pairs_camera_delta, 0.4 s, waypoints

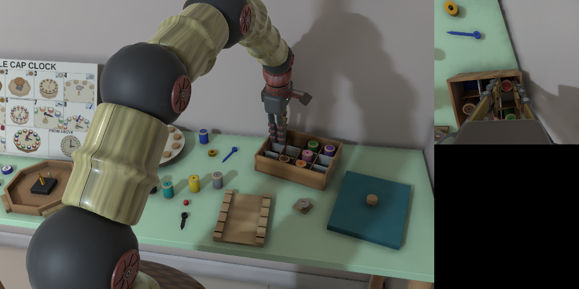R 190 -32 1310, 14 67 73, 46 -69 55, 28. Base. Camera 843, -5 -79 -61

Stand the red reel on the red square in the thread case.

position x=+0 y=+0 z=+0 grip=+15
